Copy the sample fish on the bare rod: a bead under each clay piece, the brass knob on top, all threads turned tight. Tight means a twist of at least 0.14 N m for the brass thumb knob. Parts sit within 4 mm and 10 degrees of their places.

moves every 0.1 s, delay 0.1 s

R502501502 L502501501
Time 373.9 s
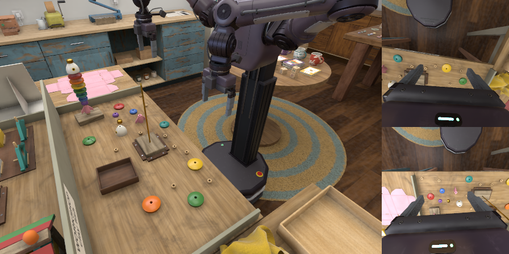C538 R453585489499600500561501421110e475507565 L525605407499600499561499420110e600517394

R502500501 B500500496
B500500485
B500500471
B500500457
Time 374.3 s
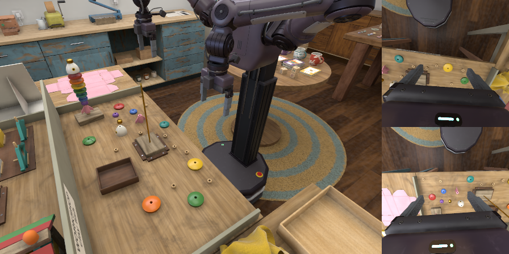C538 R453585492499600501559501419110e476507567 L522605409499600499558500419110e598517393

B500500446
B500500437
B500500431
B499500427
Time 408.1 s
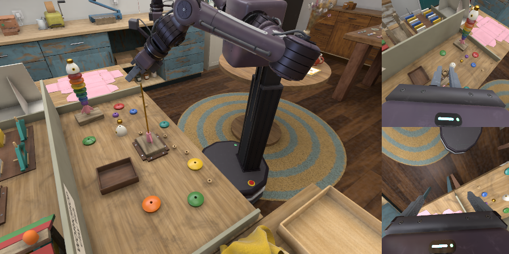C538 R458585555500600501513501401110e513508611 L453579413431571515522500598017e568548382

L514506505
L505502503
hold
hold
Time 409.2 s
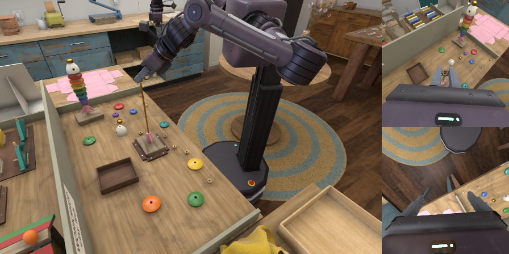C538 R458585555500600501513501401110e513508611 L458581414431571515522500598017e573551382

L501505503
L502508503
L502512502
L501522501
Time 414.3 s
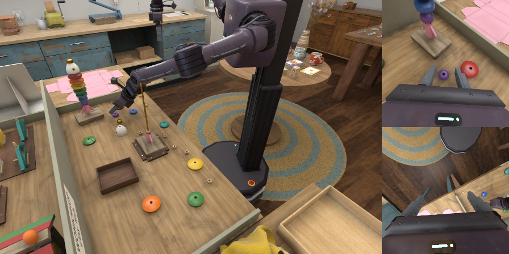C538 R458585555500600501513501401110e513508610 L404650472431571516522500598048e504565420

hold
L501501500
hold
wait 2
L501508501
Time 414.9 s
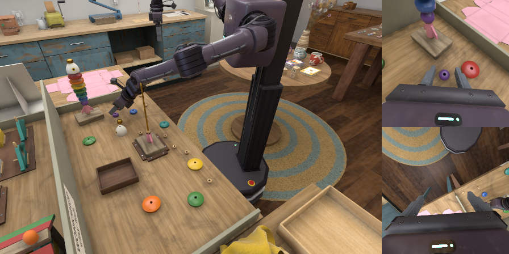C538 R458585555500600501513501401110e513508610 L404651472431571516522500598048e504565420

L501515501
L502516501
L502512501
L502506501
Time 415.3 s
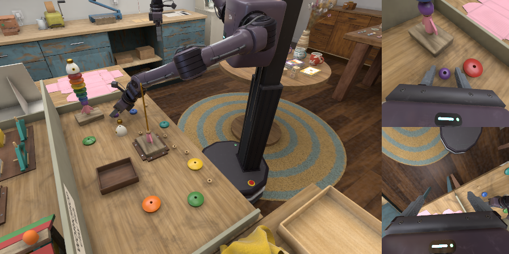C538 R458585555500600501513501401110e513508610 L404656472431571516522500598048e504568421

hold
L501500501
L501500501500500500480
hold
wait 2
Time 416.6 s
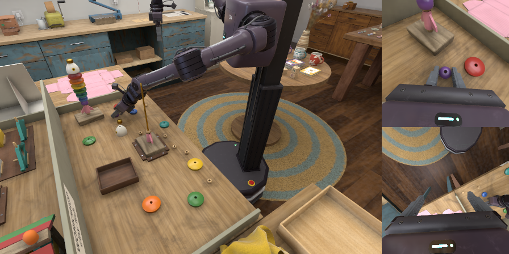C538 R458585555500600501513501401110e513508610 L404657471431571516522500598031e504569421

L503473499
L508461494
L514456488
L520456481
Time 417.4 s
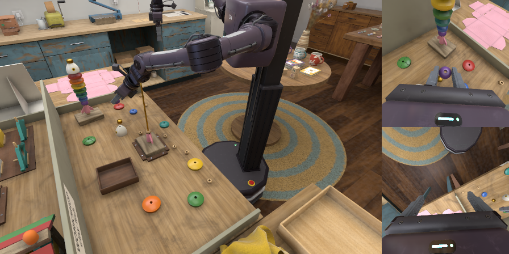C538 R458585555500600501513501401110e513508610 L415628460431571516522500598031e516552403

L527462474
L526461474
L526462474
L526462474
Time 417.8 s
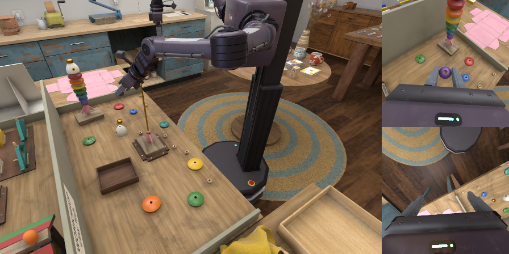C538 R458585555500600501513501401110e513508611 L426611448431571516522500598031e532546392

L527462474
L527461474
L527462473
L527463473
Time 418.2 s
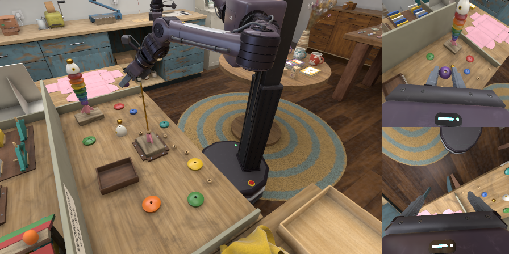C538 R458585555500600501513501401110e513508611 L438594436431570516522500598031e548544385

L528465472
L529476471
L529489471
L525500475
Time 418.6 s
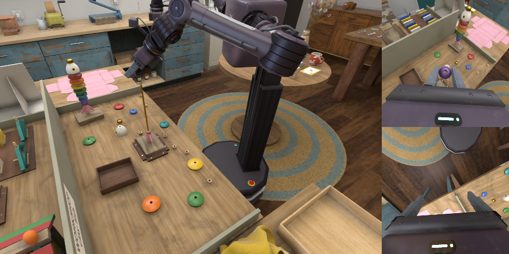C538 R458585555500600501513501401110e513508611 L450580423431571516522500598031e563546382

L519506482
L510505492
L504502499
L501500502
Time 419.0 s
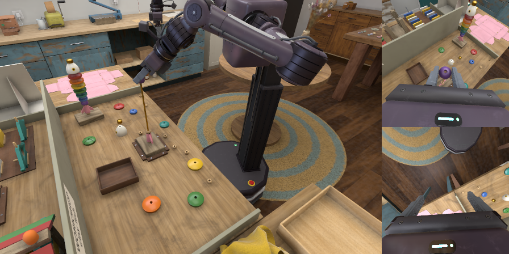C538 R458585555500600501513501401110e513508611 L458581414431571516522499598031e573551382

hold
hold
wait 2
L501499503
hold
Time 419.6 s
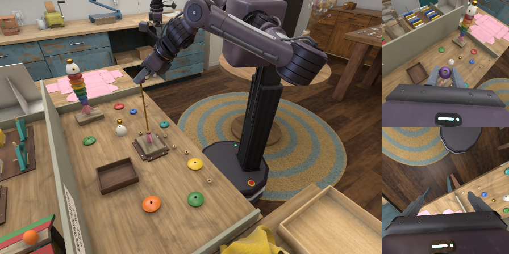C538 R458585555500600501513501401110e513508611 L458581414431571516522500598031e574551382

hold
hold
L502502502
L502505502
L502508502
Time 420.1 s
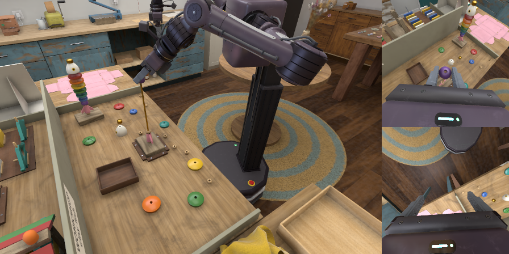C538 R458585555500600501513501401110e513508611 L458581414431571516522500598031e574551382

L501512502
L501521502
L501531502
L502541502
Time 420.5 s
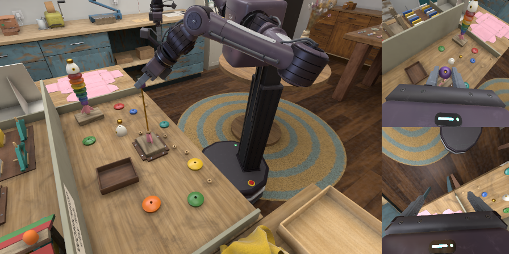C538 R458585555500600501513501401110e513508611 L458587414431571516522500598031e575553382

L502548502
L502550502
L501550501
L501550501
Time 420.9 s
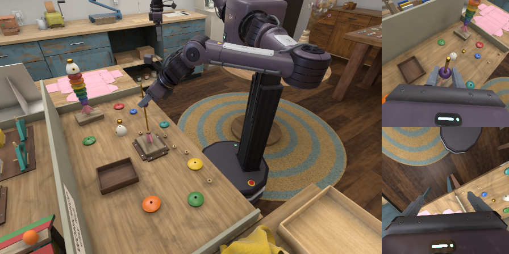C538 R458585555500600501513501401110e513508611 L458607414431571516522500598031e578554382

L501549502
L502542502
L502534501
L502523502
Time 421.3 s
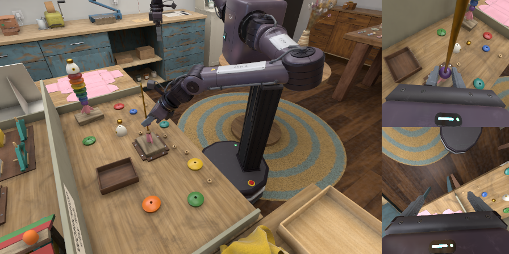C538 R458585555500600501513501401110e513508611 L458628414431571516522500598031e575555382

L501514502500500500512
L501507502
hold
hold
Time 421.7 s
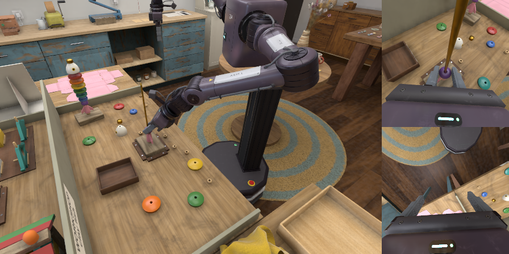C538 R458585555500600501513501401110e513508611 L458635414431571516522499597037e573556381

hold
hold
L512495498
L525490495
L538487492
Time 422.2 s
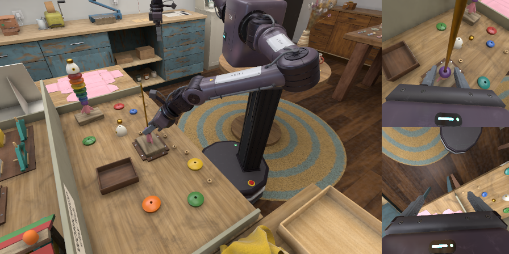C538 R458585555500600501513501401110e513508611 L460635414432571516522499598043e575555382

L545488487500500501491
L545496479
L542506473e538498515
L538514469e529499513
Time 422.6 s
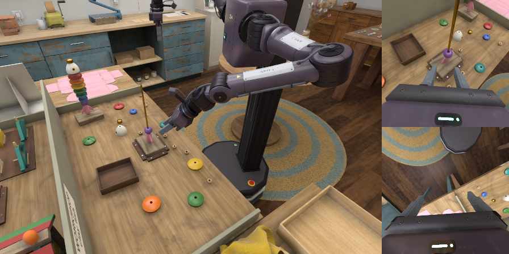C538 R458585555500600501513501401110e513508611 L478630407431570516522500598043e597554387

L536519467e521499510
L535520466
L536519466
L535519466
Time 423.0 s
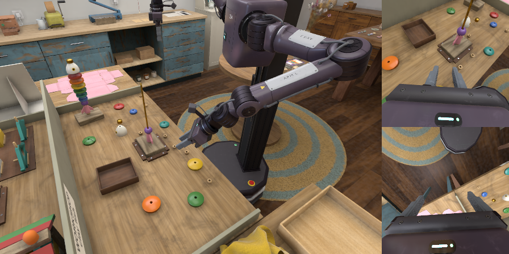C538 R458585555500600501513501401110e513508610 L494637392431570516522500598034e610553394

L535519466e502501501
L535520467
L533518468
L527515474
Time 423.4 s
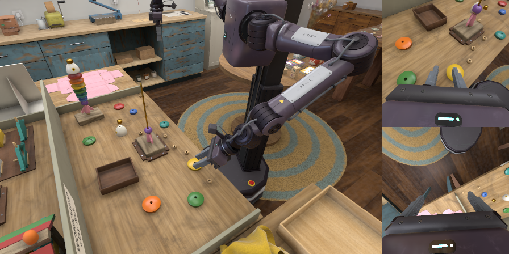C538 R458585555500600501513501401110e513507610 L509646377431570516522500598034e615551397

L519510483
L510505492
L504501499
L501500502
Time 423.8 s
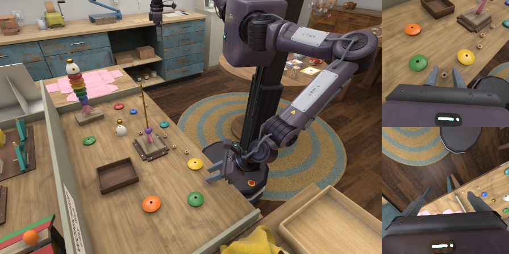C538 R458585555500600501513501401110e513507610 L518650368431570516522500598034e615550397

hold
hold
hold
L501508501
L501515501e487512489
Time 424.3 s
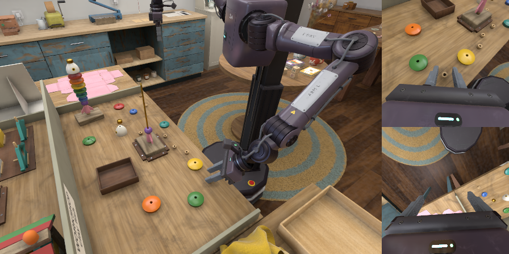C538 R458585555500600501513501401110e513507610 L518650368431570516522500598034e615550397

L501515502e487513490
L501511501
L501506502
L501502502
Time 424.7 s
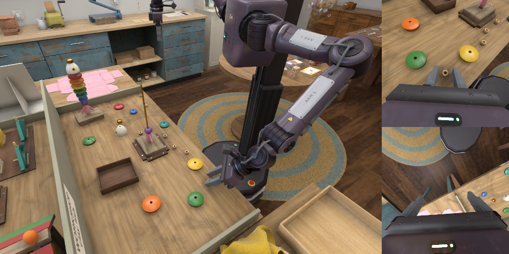C538 R458585555500600501513501401110e513507610 L518656368431570516522500598034e612553395

L501500502
L501500502499500500478
hold
hold
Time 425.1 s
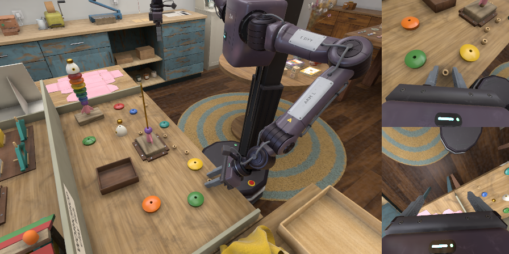C538 R458585555500600501513501401110e513507611 L518657368431571516522500598034e612553395

hold
hold
hold
hold
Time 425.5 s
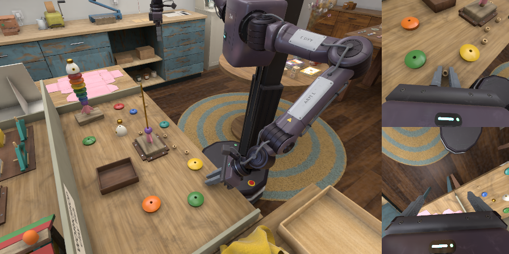C538 R458585555500600501513501401110e513507610 L518657368431571515522500598016e612553395

hold
L501487501
L500473503
L495462508e505493505
L487456513501500500500e506495504
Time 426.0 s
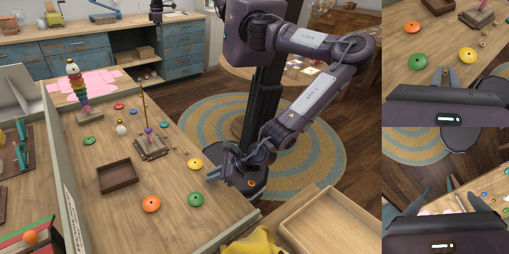C538 R458585555500600501513501401110e513507610 L518651368431571515522501598016e615551397

L480456518
L474459522
L472461523
L472461523
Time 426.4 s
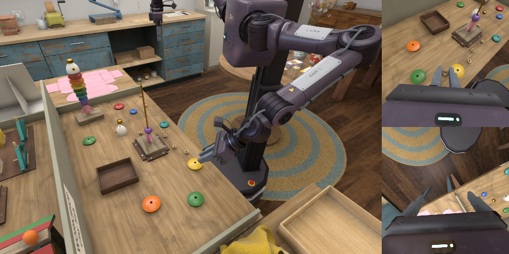C538 R458585555500600501513501401110e513508610 L509632375431571516522500598016e619547400

L473461524e488505490
L473461524e484508488
L473461524
L472461524
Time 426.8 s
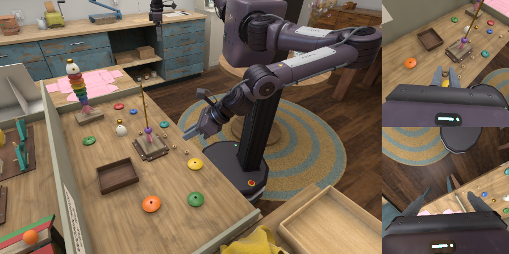C538 R458585555500600501513501401110e513508610 L497615385431571516522500598016e617548399

L472461524
L472461523
L473461524
L473461524
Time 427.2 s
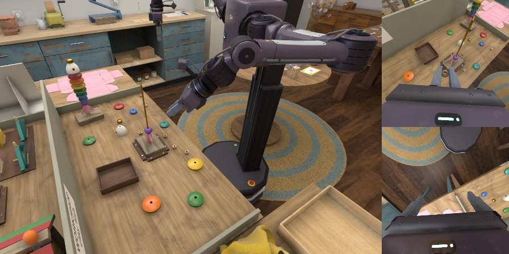C538 R458585555500600501513501401110e513508610 L484598394431571516522500598016e608549393

L472462525
L470466526
L468477527
L468490527
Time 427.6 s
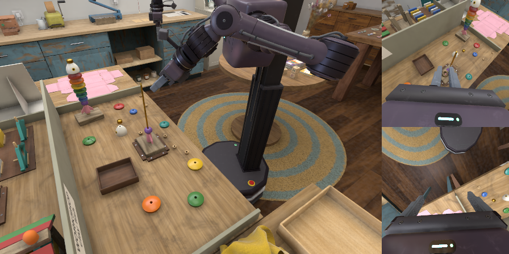C538 R458585555500600501513501401110e513508610 L471582404431571516522500598016e591550385

L474501524
L481505519
L491504511
hold
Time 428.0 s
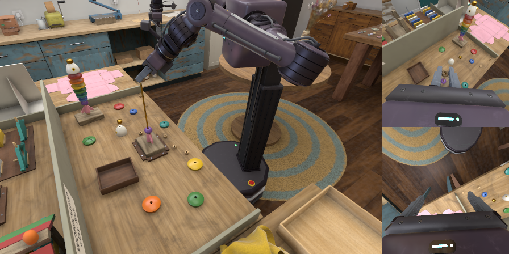C538 R458585555500600501513501401110e513508610 L459580414431571516522500598016e574552382

hold
hold
L500503502
L499506502
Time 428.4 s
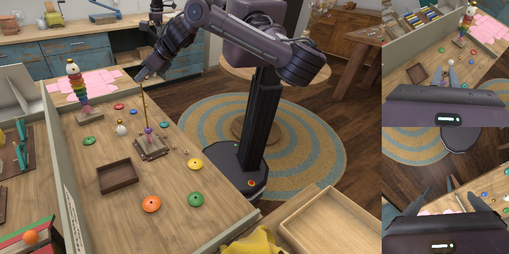C538 R458585555500600501513501401110e513508611 L458580414431571516522500598016e573552382

L500508502
L501511502
L502519502
L502528502
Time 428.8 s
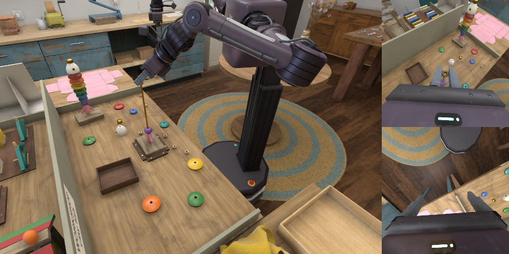C538 R458585555500600501513501401110e513508610 L458584414431571516522500598016e574552382

L501538502
L501545502
L501547502
L501547502
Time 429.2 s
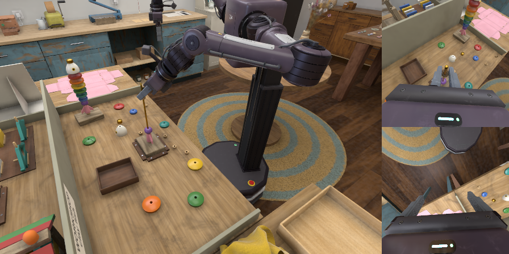C538 R458585555500600501513501401110e513508610 L458600414431571516522500598016e577552382

L502547502
L502545502
L501538502
L501530502
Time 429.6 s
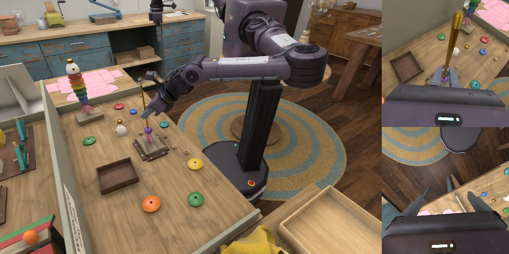C538 R458585555500600501513501401110e513508610 L458621414431571516522500598016e576554382

L501520501
L501513501500500500512
L501506502
hold
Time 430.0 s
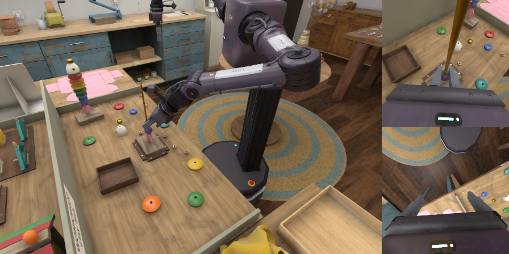C538 R458585555500600501513501401110e513508611 L458631414431571516522500598016e574556382

hold
hold
hold
L501500501
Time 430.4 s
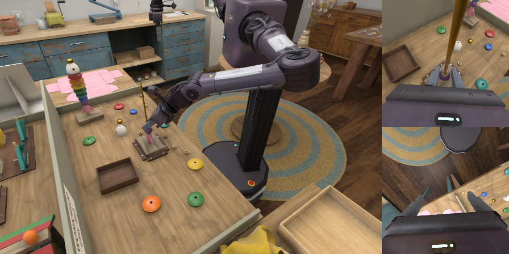C538 R458585555500600501513501401110e513508611 L458631415431571516522500598028e574556382

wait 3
L513495499
L526490497500500500528
L536486501
L536487510
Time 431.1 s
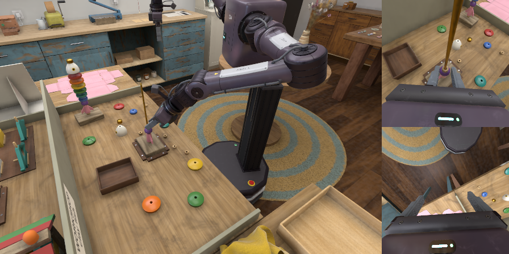C538 R458585555500600501513501401110e513508610 L463629413431571516522500598028e579552382

L516498527
L492509542
L479515549
L478515549
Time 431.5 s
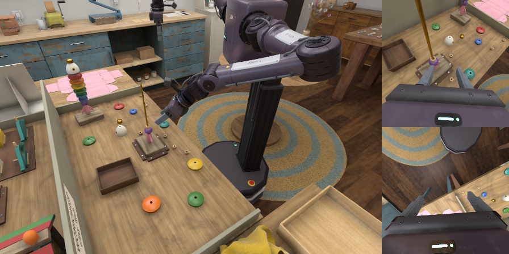C538 R459585555499600501513501401110e513508610 L470627424431571516522500598056e581551382

L479514549
L480513549
L480513549e453528511
L479514549e453526516
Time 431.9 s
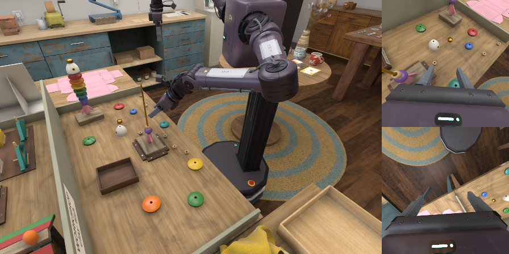C538 R458585555500600501513501401110e513508610 L459634445431571516522499598056e560565383

L479514549e455525520
L479515549
L474516545
L469517540
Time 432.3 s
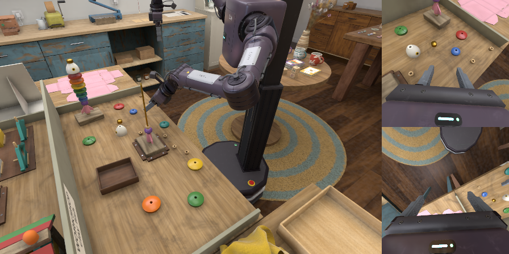C538 R458585555500600501513501401110e513508610 L449640465431571516522500598056e539577391

L462517529
L458517520
L464514512
L475510507
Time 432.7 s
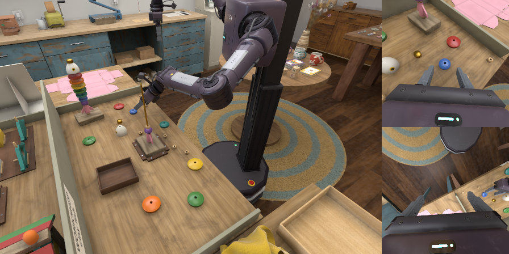C538 R458585555500600501513501401110e513508610 L432648479431571516522500598056e524585405

L487504503
L497501501
hold
hold
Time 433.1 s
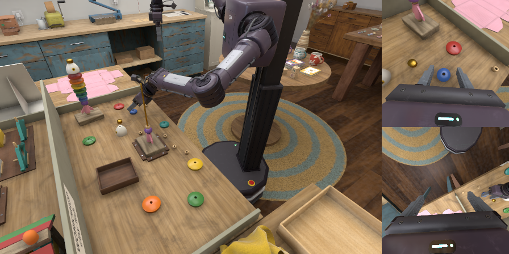C538 R458585555500600501513501401110e513508610 L425650480431571516522499598056e520586410

hold
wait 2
L500501500
hold
L501501501
